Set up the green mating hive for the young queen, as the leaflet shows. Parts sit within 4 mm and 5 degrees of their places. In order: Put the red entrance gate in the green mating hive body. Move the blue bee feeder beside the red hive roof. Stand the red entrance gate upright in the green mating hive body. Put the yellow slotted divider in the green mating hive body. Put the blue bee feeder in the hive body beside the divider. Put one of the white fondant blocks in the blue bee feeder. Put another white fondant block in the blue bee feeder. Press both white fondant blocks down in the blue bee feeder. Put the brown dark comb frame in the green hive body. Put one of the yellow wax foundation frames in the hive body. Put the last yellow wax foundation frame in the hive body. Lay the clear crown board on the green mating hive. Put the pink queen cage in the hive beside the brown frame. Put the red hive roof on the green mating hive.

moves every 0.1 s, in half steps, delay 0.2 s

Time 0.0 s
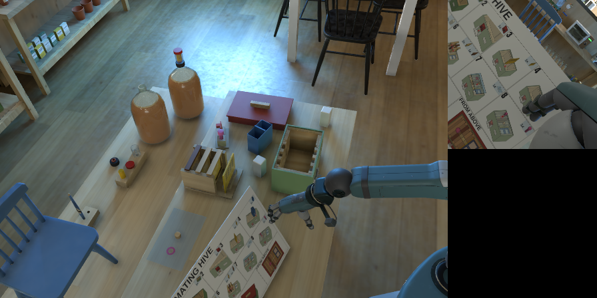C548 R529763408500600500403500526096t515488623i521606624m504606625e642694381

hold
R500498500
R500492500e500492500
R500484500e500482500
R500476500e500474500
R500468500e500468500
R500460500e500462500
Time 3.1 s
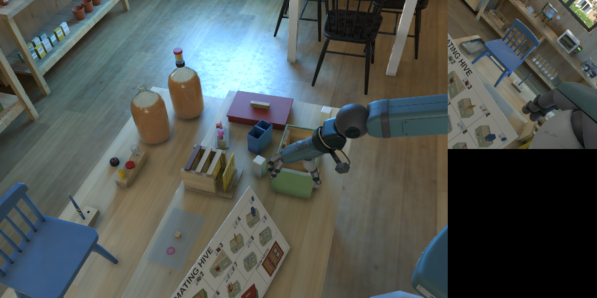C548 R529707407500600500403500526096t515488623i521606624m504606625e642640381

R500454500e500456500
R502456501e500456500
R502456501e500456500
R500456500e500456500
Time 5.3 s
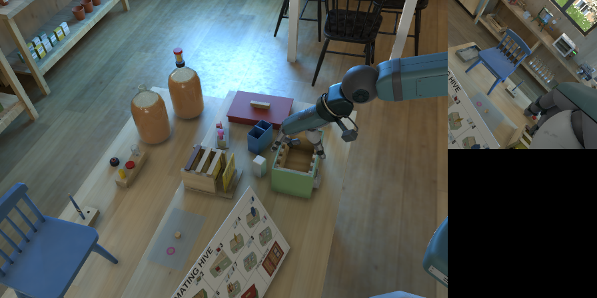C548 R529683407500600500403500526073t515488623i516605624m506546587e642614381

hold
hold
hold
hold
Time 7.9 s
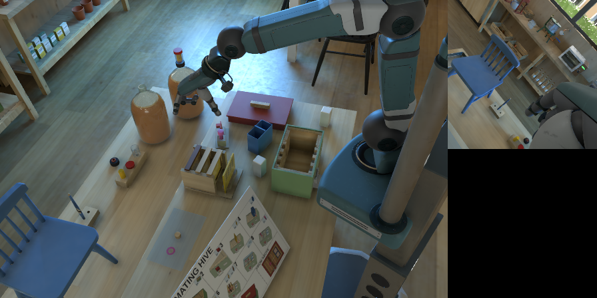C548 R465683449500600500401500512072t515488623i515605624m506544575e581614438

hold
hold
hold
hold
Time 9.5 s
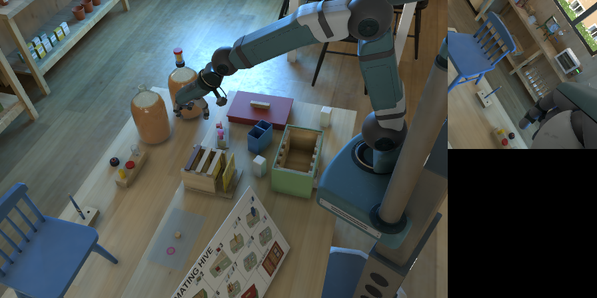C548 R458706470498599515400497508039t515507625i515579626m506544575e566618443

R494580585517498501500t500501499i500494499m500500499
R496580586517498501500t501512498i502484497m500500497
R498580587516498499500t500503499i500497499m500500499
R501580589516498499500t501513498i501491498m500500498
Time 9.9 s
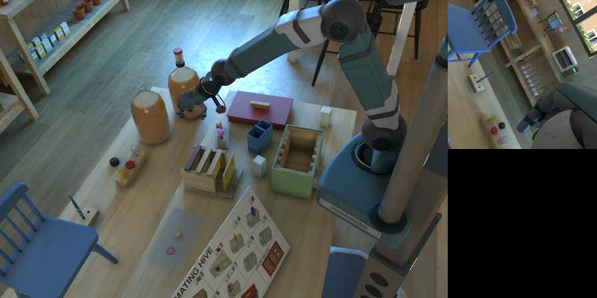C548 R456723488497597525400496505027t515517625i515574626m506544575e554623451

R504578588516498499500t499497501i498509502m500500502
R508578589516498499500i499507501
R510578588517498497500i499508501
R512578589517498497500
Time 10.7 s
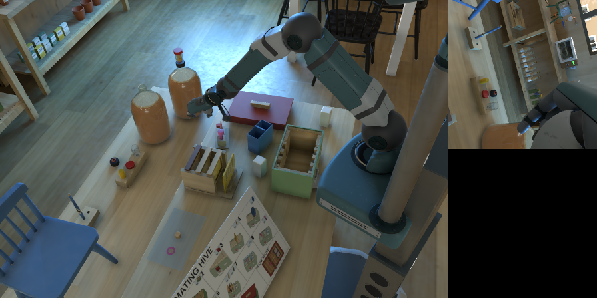C548 R458756524500589546400499502025t515519625i515574625m506544575e537643471

R526576587516500494500
R529576586516500494500
R531576582516500494500
R528582572513500495500
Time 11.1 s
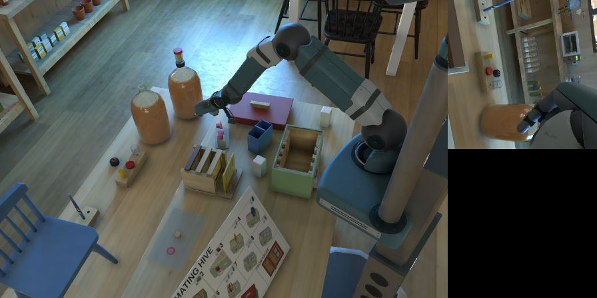C548 R462772542502583556400502501025t515519625i515574625m506544575e533656482

R523584557511500496500
R514556533
R506522511503500499500
hold
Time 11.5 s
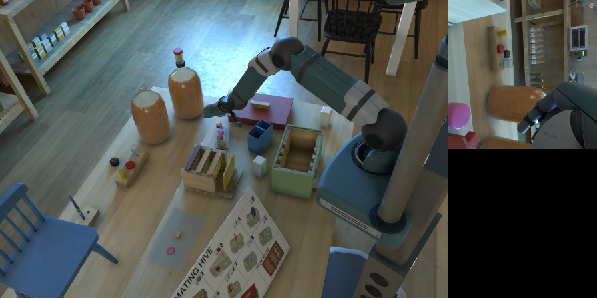C548 R467788557506578563400506502025t515519625i515574625m506544575e531672492

hold
hold
hold
R502526496502498501500
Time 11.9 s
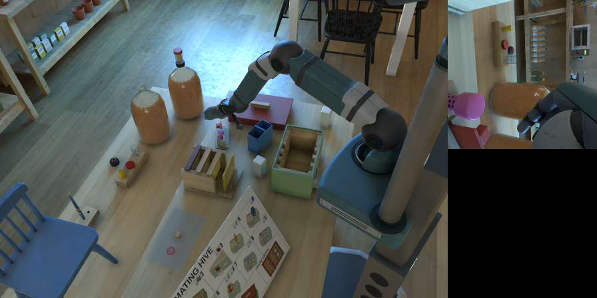C548 R468791559506577564400506502025t515519625i515574625m506544575e531675493

R504550491
R503554493
R501538498
R501526498
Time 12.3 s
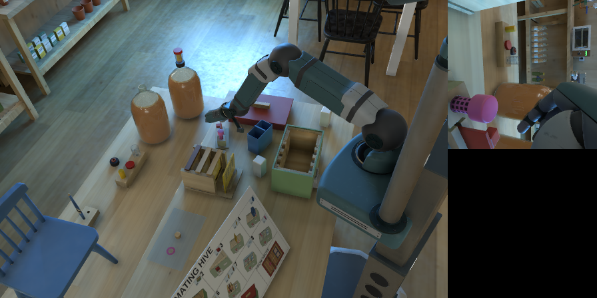C548 R469796558505576564400506501025t515519625i515574625m506544575e530679493

R500518500
hold
R500504500
hold
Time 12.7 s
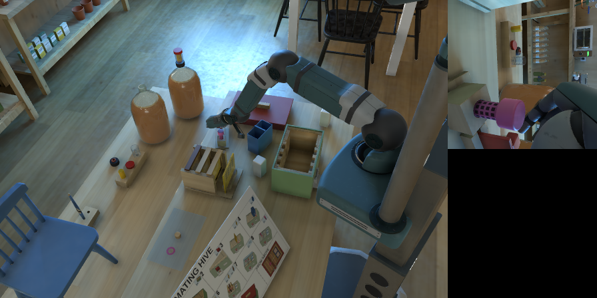C548 R469803557505576564400506501025t515519625i515574625m506544575e530684494

hold
Rt500507500i500496500
hold
Ri500496500
Rt500506500i500496500
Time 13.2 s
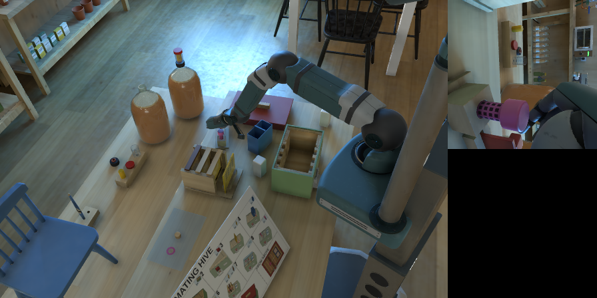C548 R469803557505576564400506501021t515522625i515572625m506544575e530685494

Rt500505500i500496500
Rt500505500i500496500
Rt500502500i500496500
Rt500499500i500496500
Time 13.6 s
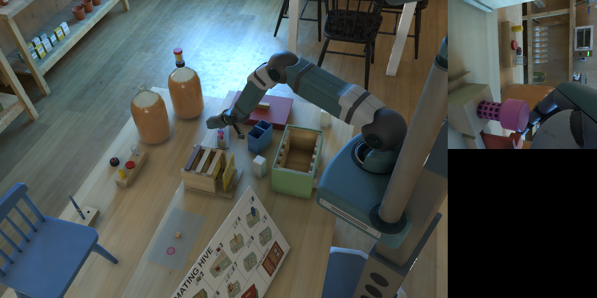C548 R469803557505576564400506501012t515529625i516568625m506544575e530685494

Ri500496500
Ri500495500
Rt500503499i499499499
Rt500508498i500496498m500500499
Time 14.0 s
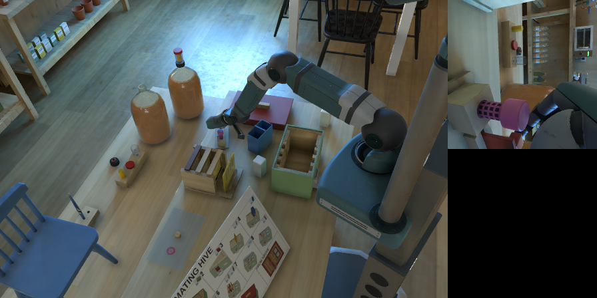C548 R469803557505576564400506501011t515528625i516564626m506544575e530685494

Rt501512497i501493498m500500497
Rt501512497i502491497
Rt501510497m500500497
Ri501490497m500500497
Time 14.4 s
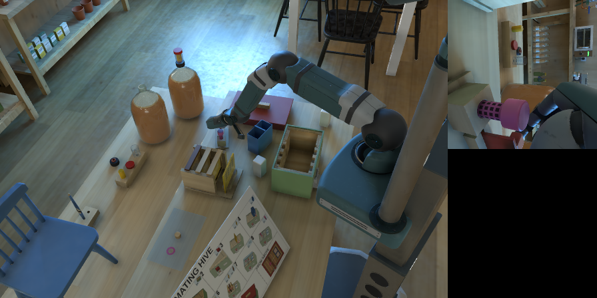C548 R469803557505576564400506501008t515531624i515563625m506544573e530685494

R500498500m500500497
R500490500t501509498m500500497
R498478499
R497458501m500500497
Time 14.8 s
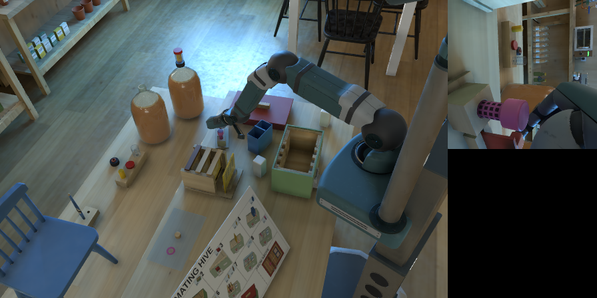C548 R469803557505576564400506501008t515531624i515563625m506544569e530684494

R497442501
R497418501
R498400499t501510497m500500497
R503390499496502500500
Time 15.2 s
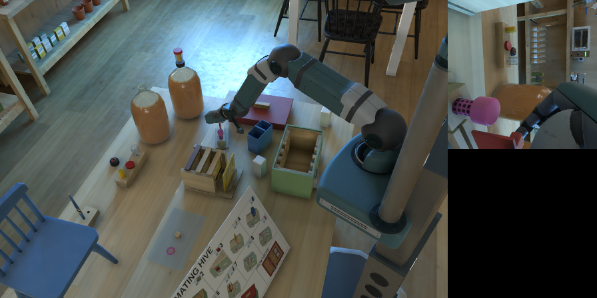C548 R468793557505576565400506501008t515531624i515563625m506544566e530678493

R509396500491508500500
R516428499481516502500m500501498
R521466498472522503500
R523490497471526502500
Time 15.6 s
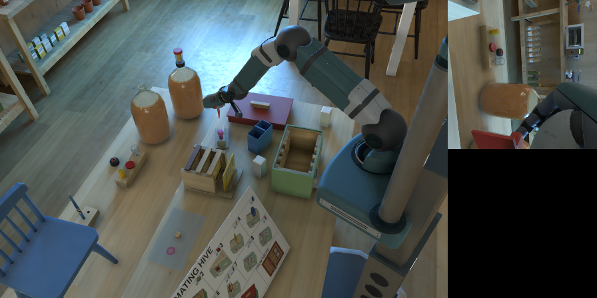C548 R469772557506579561400505504008t515531624i515563625m506544564e535661489

R523496497471528502500
R522496495471528502500
R524498496472530503500
R524500496473530501500
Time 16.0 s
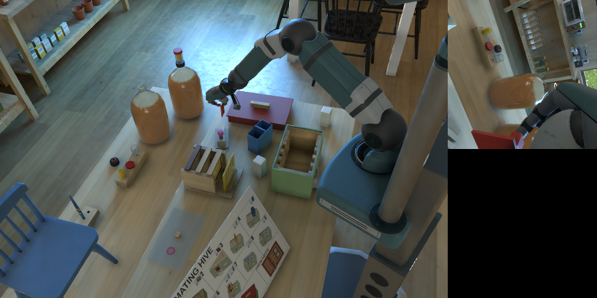C548 R474770555515590541403506521008t515531624i515563625m506545562e538656488

R524500496473530501500
R522498495474530499500
R522498495476532500500
R524500496476532500500
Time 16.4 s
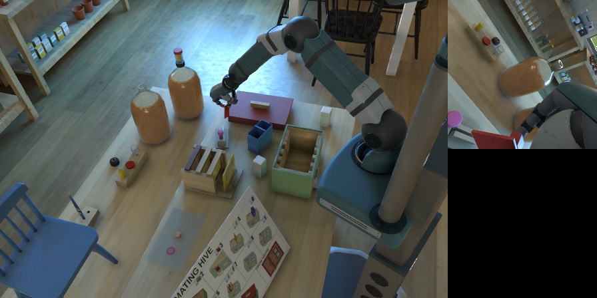C548 R479770553520596519409511540008t515531624i515563625m506545562e540655489

R524500496477532498500
R524500496477532498500
R522500495477534498500
R525500494477534496500
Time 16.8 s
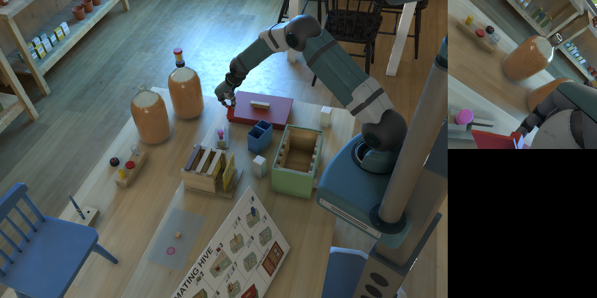C548 R484770551523597498420520557008t515531624i515563625m506545562e542654490

R525500494479532497500
R525500494480534495500
R523502493480534495500
R523502493480534495500
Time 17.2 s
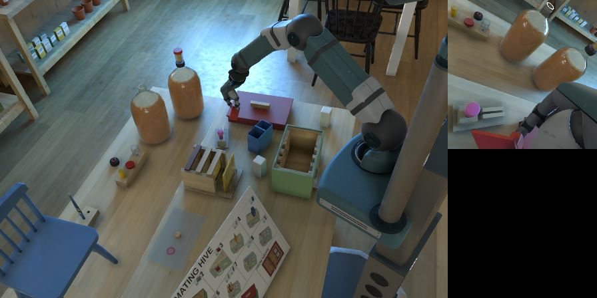C548 R489770549522595477436531570008t515531624i515563625m506545562e543655492

R525502494481534493500
R525500494481536493500
R524500491484536493500
R524500491484534493500
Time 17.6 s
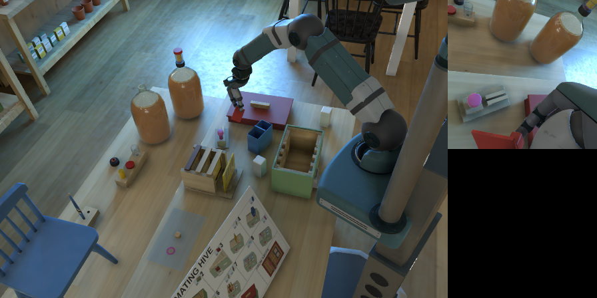C548 R493770547517590459457544579008t515531624i515563625m506545562e544656493

R523502493486532492500
R515502496492522494500
hold
R501498498498500499500
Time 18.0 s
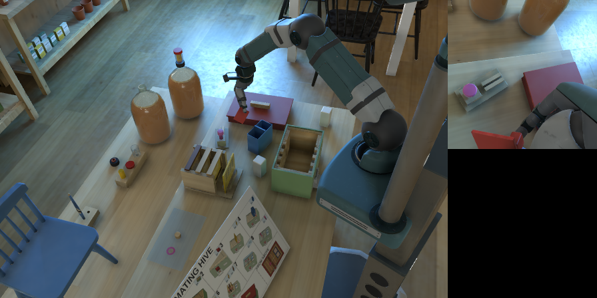C548 R498770545510584447478554581008t515531624i515563625m506545562e545657495

hold
hold
R510502498495514498500
R519504493488530492500
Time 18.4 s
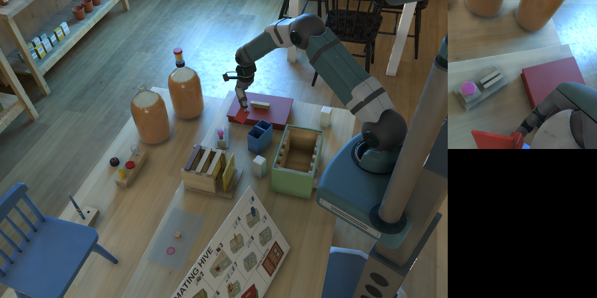C548 R498770544510583446480555581008t515531624i515563625m506545562e545657495

R524502491485536489500
R525502489485536489500
R525502489486536487500t500509498
R526502487486536487500
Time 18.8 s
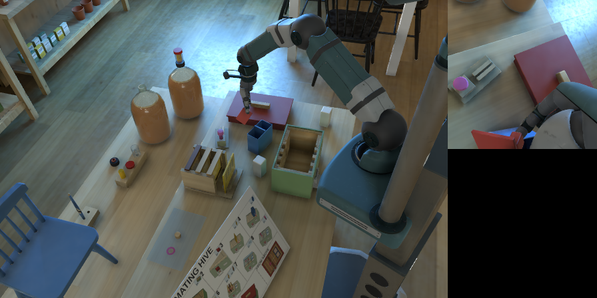C548 R501770543503578438499562578008t515531624i515563625m506545562e546658496

R523500488489536486500
R524500487489534486500
R524500487488534483500
R524502487488534483500
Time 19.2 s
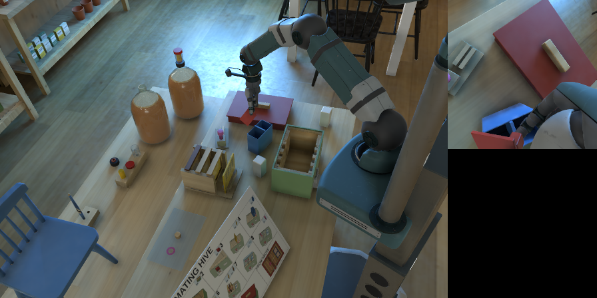C548 R506771540493573432524567570008t514531624i515563625m506545562e547658498

R523502488490534482500
R524500487490534482500
R523500484489534480500
R523500484489534480500
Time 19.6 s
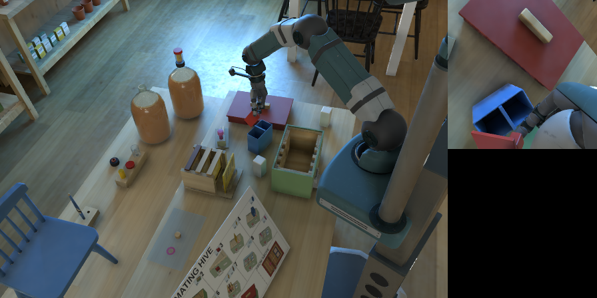C548 R511771538484569429548568555008t514531624i515563625m506545562e548659499

R520500485492532479500
R521500483492532479500
R521500483491530476500
R523500484491530476500
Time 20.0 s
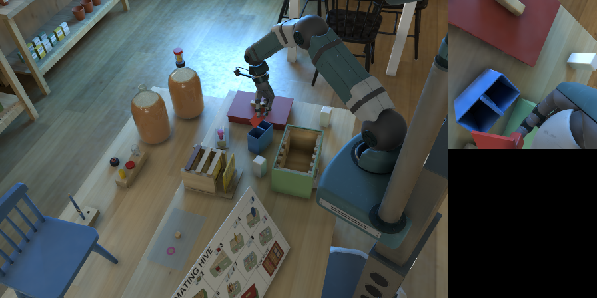C548 R515771535476567430569563537008t514531624i515563625m506545562e549660500

R522500486494530475500
R521500483494530475500
R521500483495530473500
R521500483495528473500
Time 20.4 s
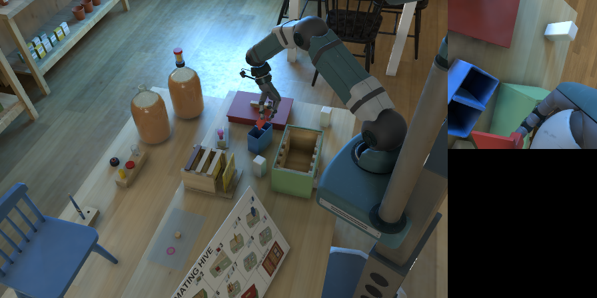C548 R520771531472568432585551516008t514531624i515563625m506545562e549662501

R521498483495528473500
R519498482494526471500
R519498482494526469500
R519500482496524470500
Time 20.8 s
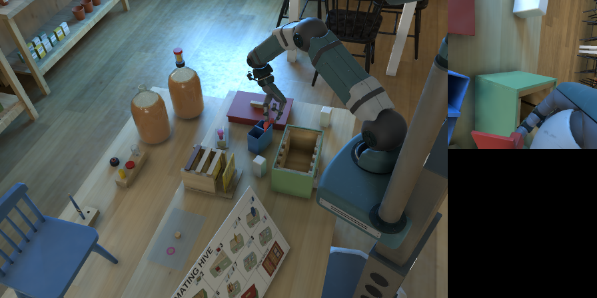C548 R524771528472571436594534496008t514531624i515563625m506545562e549664502

R519500482496524470500
R519502482497522468500
R525516483497520472500
R532532484498516481500
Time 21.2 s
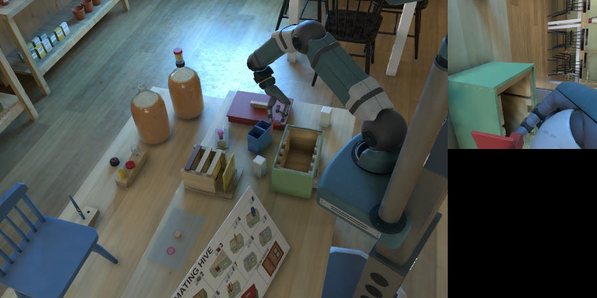C548 R528771525477575438597512478008t514531624i515563625m506545562e549667503

R528534487498510490500
R520528489
R509516495
R503506499
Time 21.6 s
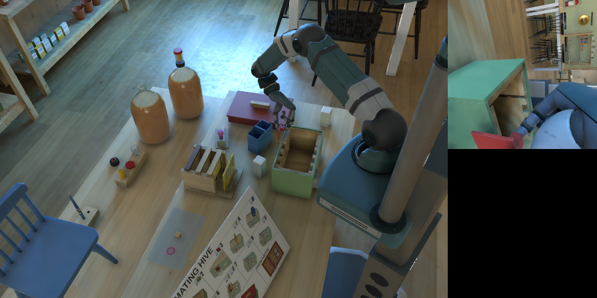C548 R534776522480577439595500469008t514531624i515563625m506545562e549671505

hold
hold
R503504497502500501500
R506512496503502499500
R506516496503502499500
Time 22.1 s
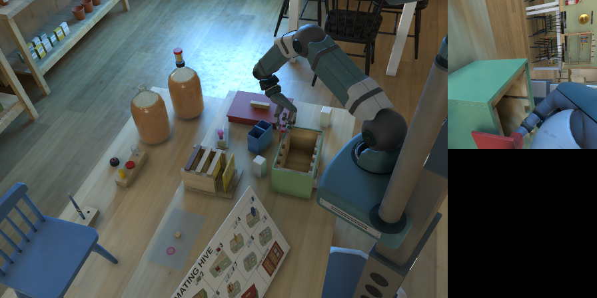C548 R535778521479577439595500468008t514531624i515563625m506545562e550671506

R503518497
R501512498
R500508500
hold
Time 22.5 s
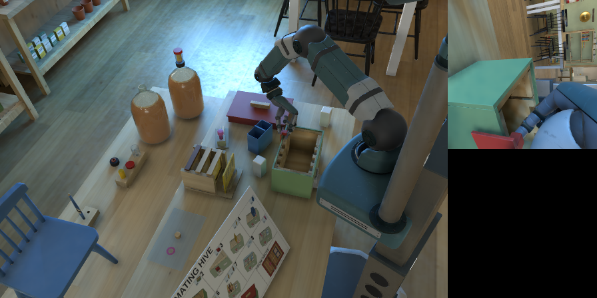C548 R536781521479578441594501467008t514531624i515563625m506545562e550672506

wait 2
Rt501505499i501495499
Rt499500500i500499500
Rt500498500i500502500
Rt500496500i500504500
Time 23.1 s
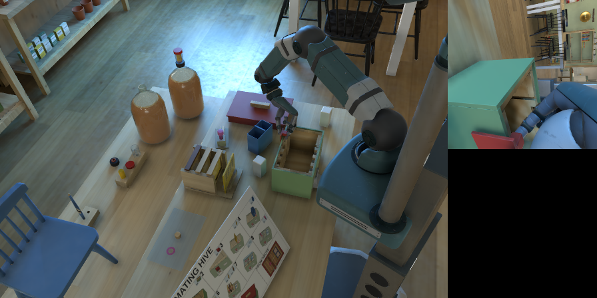C548 R536782521479578441594501467009t514530624i515563625m506545562e550673507

Rt501491500i500508500m500500502
Ri500508500m500499506
Rt501495500i500504500
Ri500501500m500500506
